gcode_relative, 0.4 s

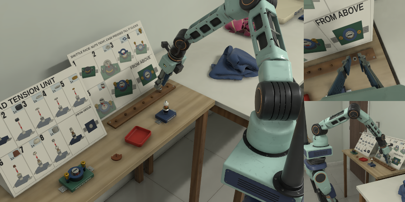R 603 -301 59, 40 -6 -91, -17 -98 -1, 28. Base. Camera -171 921 1035, 45 -67 -60, -83 -56 0

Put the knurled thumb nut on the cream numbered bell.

G91 G1 X-0.6 Y1.1 Z-12.9
